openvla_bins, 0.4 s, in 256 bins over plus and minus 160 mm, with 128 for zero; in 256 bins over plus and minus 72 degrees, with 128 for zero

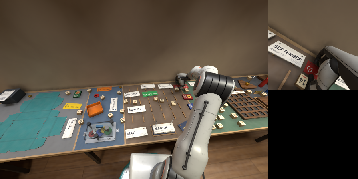R 432 -31 996, -1 71 70, 0 -70 71, 29, tips 23 32 158, 23 101 160, 9 64 89, -15 60 80, -31 59 73. Base. Camera 1433, 0 -72 -69

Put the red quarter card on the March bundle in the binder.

128 126 127 128 128 128 26 128 128 127 128 128 128 128 128 128 128 129 128 128 128 128 128 128 128
